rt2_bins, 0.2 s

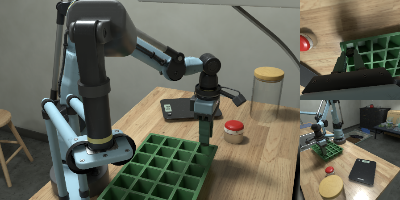R 357 -54 97, 0 0 -100, -67 -74 1, 25. Camera -48 -764 591, 29 86 -43, 94 -33 -3

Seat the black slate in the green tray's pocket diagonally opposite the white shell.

0 128 128 120 128 128 128 255
